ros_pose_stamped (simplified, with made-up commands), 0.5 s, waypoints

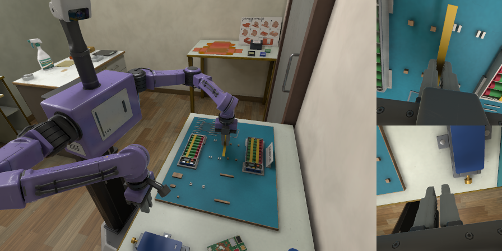R 422 -240 131, 0 0 -100, 14 -99 0, 10. L 551 215 78, 2 1 -100, -98 -20 -2, 10. Base. Camera 730 -516 723, -36 72 -59, 91 42 -5
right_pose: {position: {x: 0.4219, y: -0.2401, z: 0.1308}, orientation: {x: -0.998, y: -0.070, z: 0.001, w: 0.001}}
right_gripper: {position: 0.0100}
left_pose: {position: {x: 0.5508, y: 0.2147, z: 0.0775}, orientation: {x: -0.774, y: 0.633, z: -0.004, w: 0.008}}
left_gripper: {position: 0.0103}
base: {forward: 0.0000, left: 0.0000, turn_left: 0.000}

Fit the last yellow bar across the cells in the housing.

right_pose: {position: {x: 0.4222, y: -0.2402, z: 0.1308}, orientation: {x: -0.998, y: -0.070, z: 0.001, w: 0.001}}
left_pose: {position: {x: 0.4341, y: 0.1847, z: 0.0716}, orientation: {x: -0.760, y: 0.650, z: -0.002, w: 0.004}}
left_gripper: {position: 0.0003}
